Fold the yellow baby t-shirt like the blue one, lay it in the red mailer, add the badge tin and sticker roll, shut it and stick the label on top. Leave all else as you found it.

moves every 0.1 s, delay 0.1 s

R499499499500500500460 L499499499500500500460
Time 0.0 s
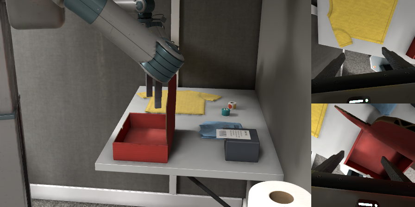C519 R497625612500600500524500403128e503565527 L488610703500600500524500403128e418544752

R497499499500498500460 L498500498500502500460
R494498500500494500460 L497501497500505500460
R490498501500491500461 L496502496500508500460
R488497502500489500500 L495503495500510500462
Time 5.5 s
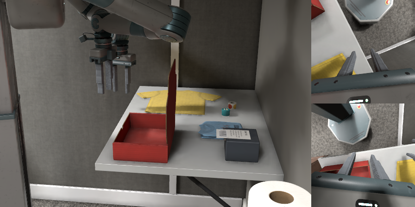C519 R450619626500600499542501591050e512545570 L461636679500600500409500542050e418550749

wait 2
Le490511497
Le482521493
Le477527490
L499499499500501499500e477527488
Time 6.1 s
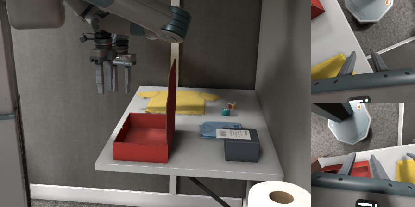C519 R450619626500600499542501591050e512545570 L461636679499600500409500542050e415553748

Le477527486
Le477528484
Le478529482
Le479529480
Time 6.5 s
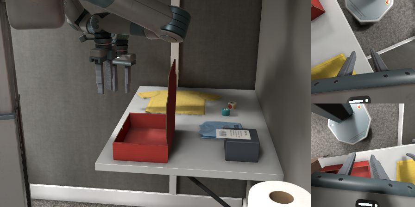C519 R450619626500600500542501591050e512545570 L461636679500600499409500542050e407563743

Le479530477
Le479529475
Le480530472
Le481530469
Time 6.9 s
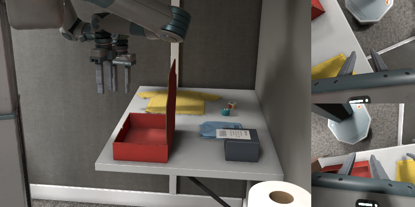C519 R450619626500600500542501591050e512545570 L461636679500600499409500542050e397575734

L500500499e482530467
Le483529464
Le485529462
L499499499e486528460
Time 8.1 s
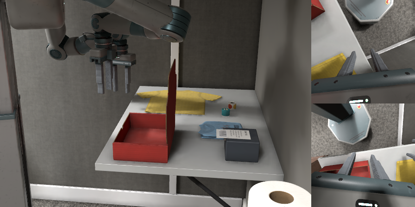C519 R450619627500600500542500591050e513545571 L461636679500600500409500542050e387591713

B531506520
B539509525
B546511530
B551512534
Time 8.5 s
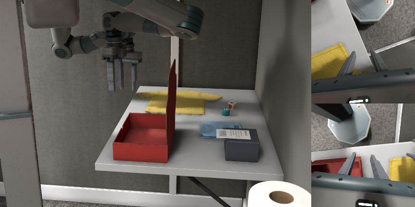C519 R461619637500600500536500593050e525545583 L469636690500600500407500536050e392591719

B554512537
B555513537
B555513537
B552512535
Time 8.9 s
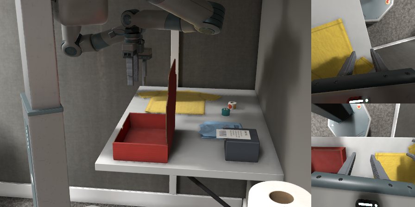C519 R478619657500600499525501597050e547545609 L480636710500600500403500525050e399591729

B547510532
B541509527
B533507522
B523505516
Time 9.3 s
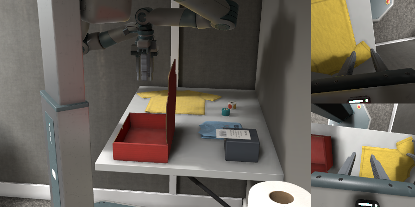C519 R490619674500600499516501599050e564545635 L487636728500600500401500516050e405591740

B513503509
hold
R499499498501500500500
hold
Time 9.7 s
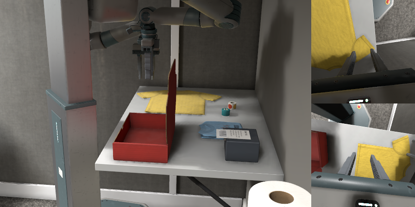C519 R492619678500600500514501599050e568545643 L488636732500600500401500514050e407591743

hold
hold
hold
hold
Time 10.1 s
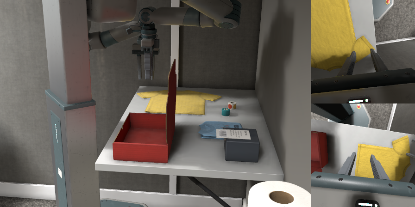C519 R492619679500600500514500599050e568545642 L488636732500600500401500514050e407591743

hold
hold
R499506499500500500495 L499502499500500500495e500498504
R498513499 L499506500e498495507
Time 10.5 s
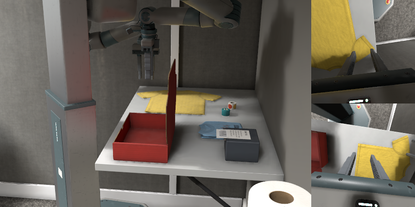C519 R492619679500600500514500599050e569545643 L488636732500600500401500514050e407591743

R497521500 L499510500e497494510
R497525500 L498512500e496494509
R496529500 L497514500e495496505
R496531500 L496515500500499500500
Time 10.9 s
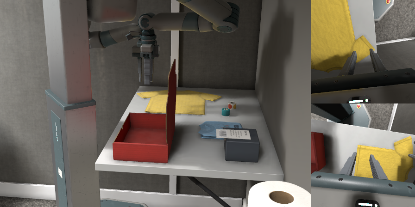C519 R491626679500600499514501599045e567549642 L488640732500600500401500514045e406590746

R495533500501499500500 L496516500
R496534500 L497517501
R495534500 L497517501
R496534500 L497517501
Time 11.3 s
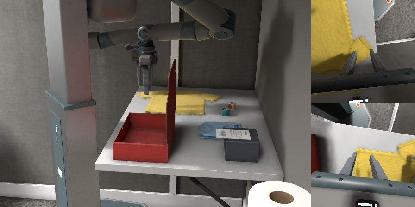C519 R490640680500600500513500599045e563556640 L487647733500600499401500513045e403589746

R495532500 L497515500501500500500
R496529500 L497514500
R496524499500499500500 L498512500
R498520500 L498510500
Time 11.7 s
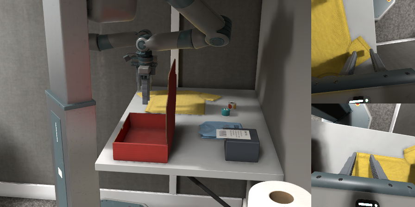C519 R488650680500600500513500599045e560561639 L486652733500600500401500513045e402589745

R498512499
R499505499
hold
hold
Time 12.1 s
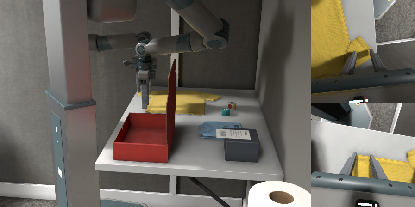C519 R488654680500600500512500599045e558564638 L485654734500600500401500513045e401589745

hold
R501500500 L500500499
R502501500 L500501499
R501502500 L499502499
R500503499 L499502499
L499503499500499500500
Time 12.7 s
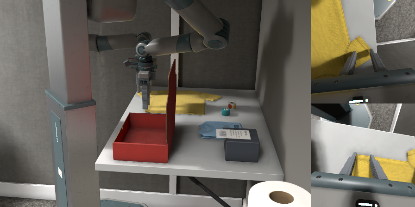C519 R489655680500600500512500599045e558564638 L485655734500600500401500513045e401589744

R500502499 L500503499
R500502499 L500502499
R500503499 L500502499
R500503499 L500502499
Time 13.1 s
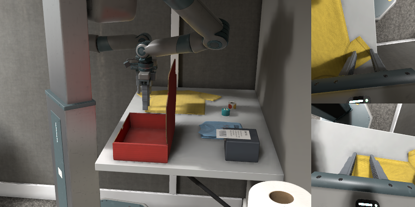C519 R488656680500600500512500599045e558564638 L485656734500600500401500512045e401589744

R500503499 L500502499
L500502499
R499502499500500500490 L500502499500500500494
R500502500500500500490 L501502498
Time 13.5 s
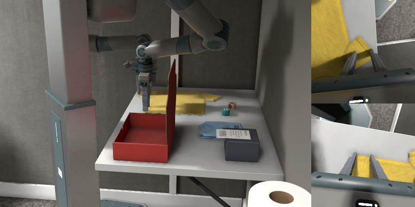C519 R489657680500600500512500599045e557565638 L485657734500600500401500512045e401590744

R500503501500500500490 L502502498500500500490
R500503501500500500497 L503503498500500500492
R500502502501500500490 L503502499500500500490
R500502502 L503502499
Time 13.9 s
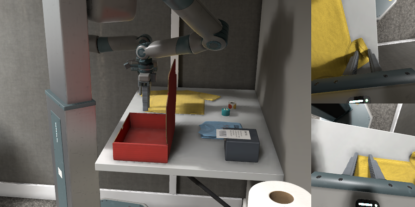C519 R489657681500600499512501599033e557565638 L486657734500600500401500512031e402590744

R500502503500500500495 L503502499500500500496
R501501503 L503502498
R501501503500500500494 L504501498500500499493
R501502503 L504501498
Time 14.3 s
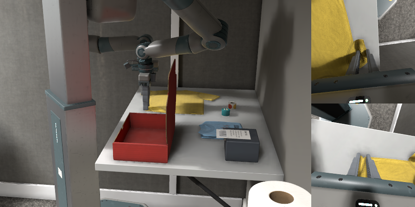C519 R489657682500600499512501599021e557565639 L487657733500600500401500512021e403590744

R500501503501500500495 L504501498500500500495
R500501503 L503502499
R500502502501500500496 L503502499500500500497
R501502502 L503501499
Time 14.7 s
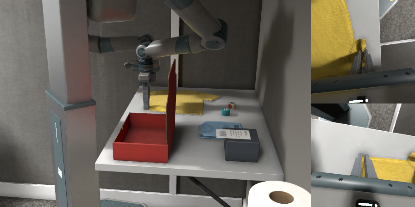C519 R489657683500600500512500599010e556564639 L488657733500600500401500512009e404591743

R501501502500500500500 L503501498
R501501503 L504502498
R501502503
L502501499
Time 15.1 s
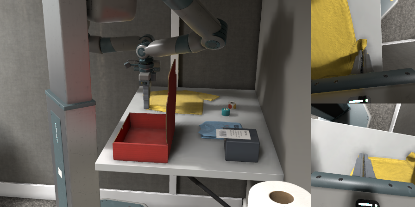C519 R489657684500600500512500599004e556564640 L490657733500600500401500512004e406591743

hold
R500501500 L501502499
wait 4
L500501499
R501499499501500502500 L501498498501501500500
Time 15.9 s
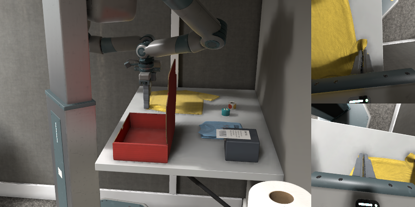C519 R489657685500600500512500599004e556564640 L490657733500600500401500512004e406591743

R501497499501500503500 L501495498
R502494499501500504500 L503492498502500501500
R502492498501500505500 L503489499502500501500
R503490498501500505500 L505487498502500501500
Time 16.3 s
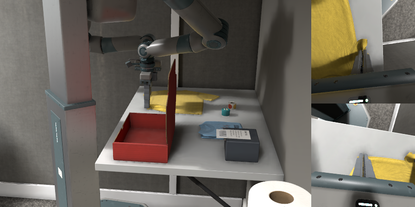C519 R489657685497600500512500599004e558564639 L490656733499600501401499513004e407591743

R504490498501500506500 L505487498502500501500
R504490499501500506500 L507487498502500502500
R505491498501500507500 L508486498503501502500
R506491498501500507500 L510486498503501502500
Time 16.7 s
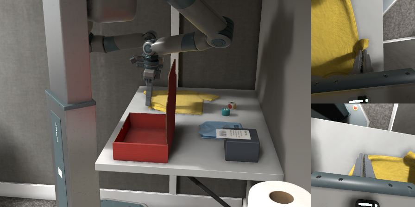C519 R491653685490599501512500599004e563561634 L493651733498600504401497513004e412592744

R508491498501500508500 L511487497503500502500
R509491498501500509500 L513488497503500503500
R511492497501500510500 L515488496503500504500
R513492497502501510500 L518488496503500504500e533501503
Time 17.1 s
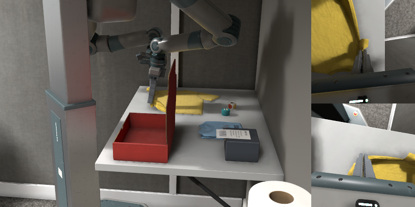C519 R494650684480598502512500599004e568558628 L497647732495600507401494513004e420593744

R516492497502501510500 L521488496503500504500e536496509
R516493497502500510500 L522490496503500504500e538492513
R517494497502500511500 L522492497503501504500e539490514
R517497497501500511500 L522496497502501504500e538489513
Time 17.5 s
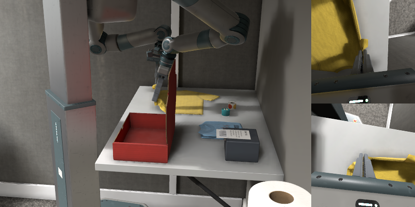C519 R499648684469595504513500599004e573556621 L504644731490599510401489513004e429592746

R517499497501500511500 L522500497502500504500e537488512
R516502497501500510500 L522504496501500504500e536488510
R516503497502500510500 L521506496501500504500e535488509
R515504497502500510500 L519507497500500505500e534487508
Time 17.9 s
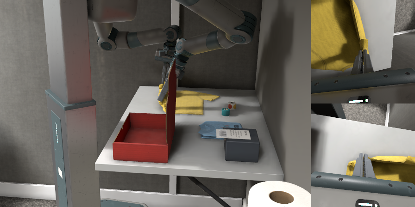C519 R505648683456589506513500599004e577554612 L513644730485598513402483513004e445587751

R514505497502500509500 L518508497500500504500e531487507
R512506497501500508500 L515508497500500504500e527489504
R510505498501500507500 L513508497499500503500e523491502
R508505498501500507500 L510508498499499503500e519493501
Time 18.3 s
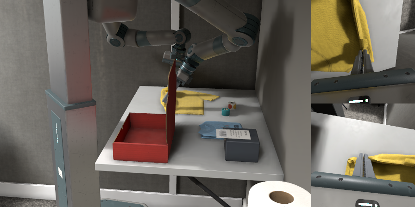C519 R510649682447584507513500599004e577555608 L518647729480597514403478513004e453584752

R507505498501500506500 L509508499499499502500e517493501
R506505499501500506500 L507508498499499502500
R506504499501500505500 L507508499498500502500
R504504499501500504500 L505508498
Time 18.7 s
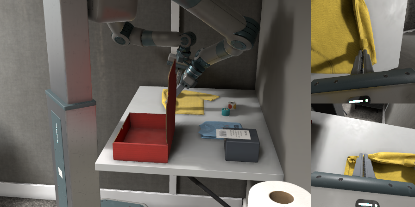C519 R513651682439579508513500599004e576559604 L522650729476596512404474512004e460581752

R503504499500501503500 L504506499499500501500
R501503499500501502500 L502504499
R500501499500500501500
hold
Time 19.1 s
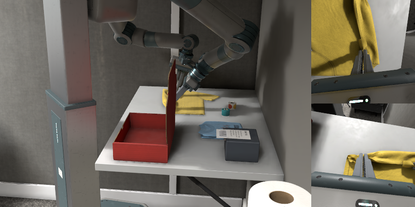C519 R515653682437577509513500599004e575560603 L524653729474596511405473513004e461582751

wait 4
R499500500
hold
hold
hold
R496496500500500502500
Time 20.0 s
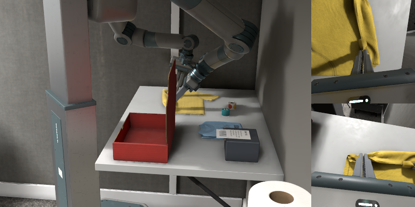C519 R515653682436577509513500599004e575560603 L524653729474596511405473513004e461582751

R493493500500500504500
R490489500501500506500
R488487500501500507500
R487487500501500508500
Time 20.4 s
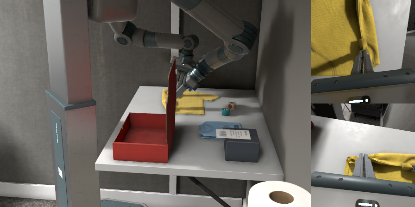C519 R512651682433573509513500599004e574561603 L524653729474596511405473513004e461582751

R487487500501500510500
R488488500501500511500
R487490499502500511500
R488491499502500511500e493510499
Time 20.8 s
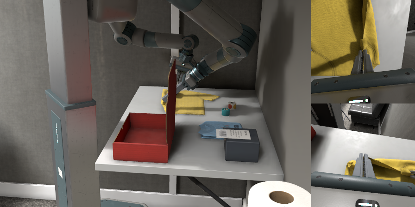C519 R508646682424565510513500599004e573563601 L524653729474596511405473513004e461582751

R489492499502500511500
R490493499501500511500
R492494499501500510500
R493495499501500509500
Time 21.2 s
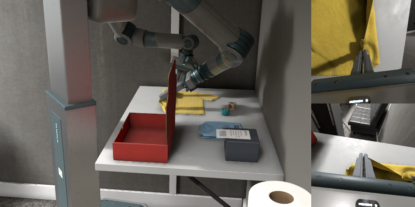C519 R504644682416553511513500599004e569568600 L524653729474596511405473513004e461582751

R494496499501500508500
hold
hold
hold
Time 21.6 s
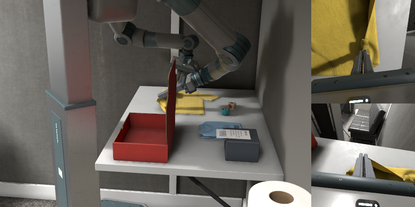C519 R503643682412547511513500599004e567570600 L524653729474596511405473513004e461582751

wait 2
R502499499
R505500499
R509500498
R510500497
R511500496
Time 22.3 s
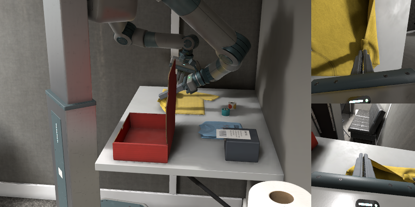C519 R505643682412547511513500599004e567570600 L524653729474596511405473513004e461582751

R511500496
R512501495
R512502495500500499521
R512503494
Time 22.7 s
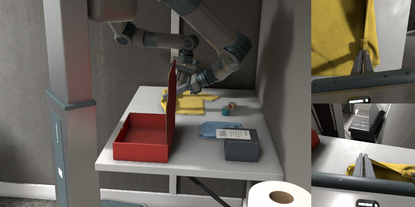C519 R510644680412547511513500599004e568570599 L524653729474596511405473513004e461582751

R511503493500499498537
R511504493500500497500
R511503493500500496500e506493498
R510502493499500495500
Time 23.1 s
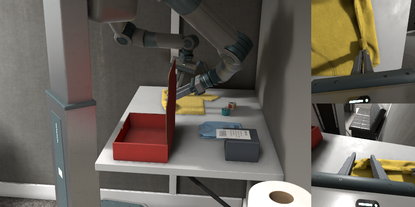C519 R513645679413548511512500599050e569569598 L524653729474596511405473513004e461582751

R509500494499500495500
R508498494499500494500
R507498495500500495500
hold
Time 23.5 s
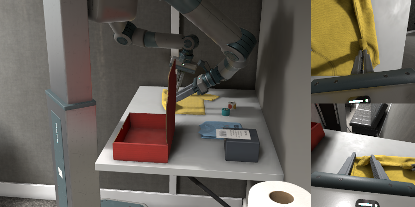C519 R517645676416554511513500599050e571566596 L524653729474596511405473513004e461582751

hold
hold
hold
R504499499500500499500
R508499498500500498500
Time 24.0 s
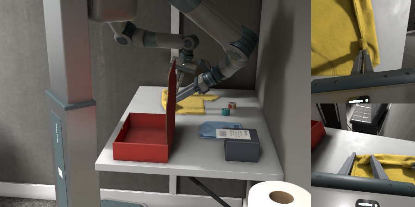C519 R518645676418556511513500599050e572565595 L524653729474596511405473513004e461582751

R512499497499500497500
R514499497499500496500
R515499497499500496500
R515499497500500496500
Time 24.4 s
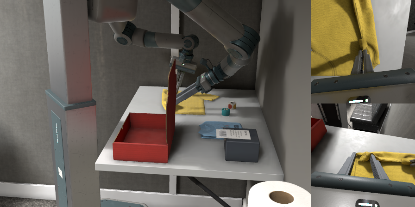C519 R522645675419558510513500599050e574563594 L524653729474596511405473513004e461582751

R514499497500500496500
R513499497499500496500
R510499498498501495500
R508498498497503494500e508489500
